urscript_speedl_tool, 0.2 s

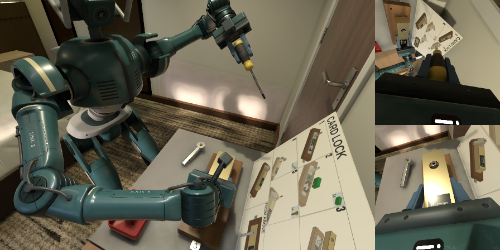R 92 445 345, 33 58 74, 91 0 -41, 58. L 177 172 597, 34 58 -73, 81 -59 -9, 29. Base. Camera 524, 1 59 80, 100 -1 0

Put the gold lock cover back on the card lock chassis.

speedl(in_tool([-0.017, -0.003, 0.014, 0.00, 0.00, 0.00]), a=5) # right
rq_move(144) # right
speedl(in_tool([0.000, 0.000, 0.000, 0.00, 0.00, 0.00]), a=5) # left
rq_move(254) # left
set_base([0.000, 0.000, 0.00])
